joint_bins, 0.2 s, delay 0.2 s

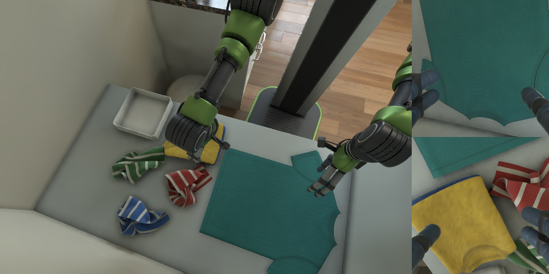R joints 5 42 36 1 -114 3, 628 -275 157, 5 -3 -100, 99 -14 6, 85, tips 0 -52 146, 12 51 147, -12 51 147. L joints -14 14 82 4 -106 2, 584 84 162, 46 -16 -87, -86 14 -49, 87, tips 0 53 146, 12 -51 147, -12 -51 147. Torso joints 828. Base. Camera 829 -139 831, -32 -20 -93, -43 90 -5

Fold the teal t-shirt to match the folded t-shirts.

128 121 139 140 133 152 114 128 135 127 128 122 128 128 122 128 124 126 129 115 128 103 132 128 125 128 128 130 128 128 130 128 128 128 128 128
